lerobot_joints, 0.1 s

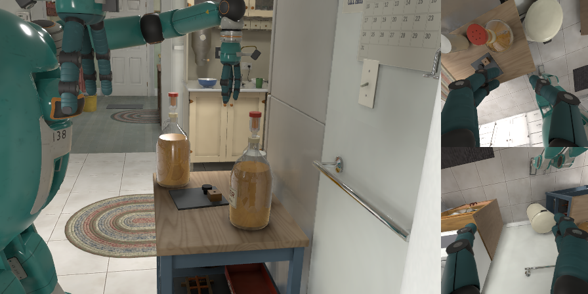R joints -27 113 65 115 -59 103 131, 297 -367 1154, 0 -1 -100, 0 100 -1, 126, tips 0 -75 146, 12 74 147, -12 74 147. L joints 95 57 -64 80 -85 101 -64, 537 221 1061, 0 0 -100, -32 -95 0, 50, tips 0 34 146, 12 -33 146, -12 -33 147. Torso joints 477. Base. Camera 440 -906 1238, 7 96 -28, 100 -6 3
{"right_j1.pos": -26.8, "right_j2.pos": 112.8, "right_j3.pos": 65.1, "right_j4.pos": 115.1, "right_j5.pos": -59.0, "right_j6.pos": 103.3, "right_j7.pos": 130.5, "right_grip.pos": 100, "right_thumb_x.pos": 0.0, "right_thumb_y.pos": -74.9, "right_thumb_z.pos": 145.6, "right_index_x.pos": 11.5, "right_index_y.pos": 73.6, "right_index_z.pos": 146.7, "right_middle_x.pos": -11.5, "right_middle_y.pos": 73.6, "right_middle_z.pos": 146.7, "left_j1.pos": 95.3, "left_j2.pos": 57.4, "left_j3.pos": -63.8, "left_j4.pos": 80.3, "left_j5.pos": -84.6, "left_j6.pos": 101.0, "left_j7.pos": -64.3, "left_grip.pos": 40, "left_thumb_x.pos": 0.0, "left_thumb_y.pos": 34.0, "left_thumb_z.pos": 145.6, "left_index_x.pos": 11.5, "left_index_y.pos": -32.9, "left_index_z.pos": 146.4, "left_middle_x.pos": -11.5, "left_middle_y.pos": -33.4, "left_middle_z.pos": 146.6, "t1.pos": 476.7, "forward.pos": 0.0, "left.pos": 0.0, "turn_left.pos": 0.0}

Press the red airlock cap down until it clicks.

{"done": true}
